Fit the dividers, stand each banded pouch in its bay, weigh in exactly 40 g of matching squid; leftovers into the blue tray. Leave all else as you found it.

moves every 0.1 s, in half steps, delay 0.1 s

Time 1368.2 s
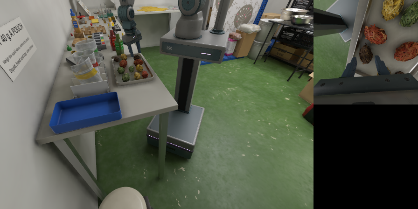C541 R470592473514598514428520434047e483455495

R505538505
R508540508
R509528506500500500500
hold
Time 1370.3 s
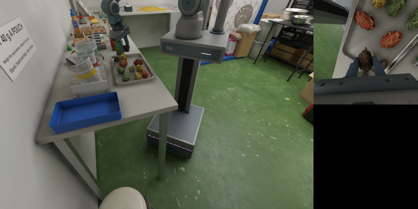C541 R452583472516597519441525423034e482457497

R380472485492470508500e476532512
R382474486492470508500e473536509
R382482484490468506500e465546507
R380492483488468505500e458558503
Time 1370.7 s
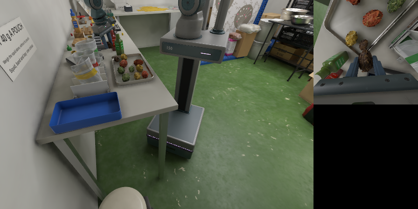C541 R428577468507599515458517411034e477463500

R380508483489468503500e452572500
R380518483489468503500e448584495
R383526482489468503500e446590486
R385526482489470503500e448592476
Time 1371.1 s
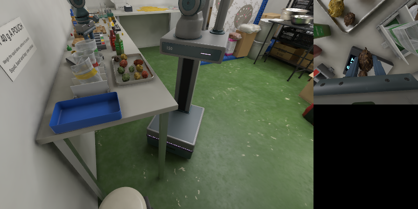C541 R406577465503600509477509403034e468477500

R401524484491474504500e456586472
R421520487493480502500
R454512492495488503500
hold
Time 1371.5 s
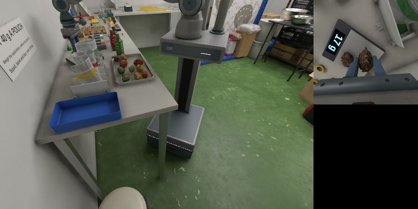C541 R383582462501600501498501400034e458495495

hold
R501498502
hold
hold
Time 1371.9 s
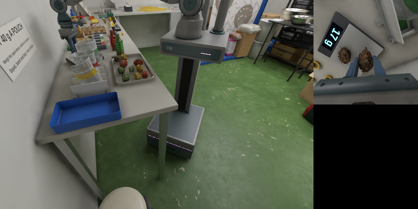C541 R380583461500600500500500400034e458497494

hold
R501520498
R498540499
R496552499
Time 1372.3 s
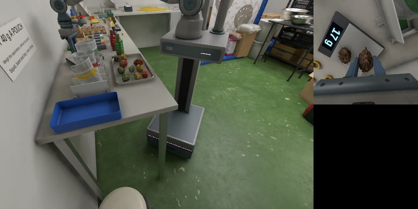C541 R380584461499600500500500400034e458497494

R496546499500500500536
R501530498
hold
R500500500
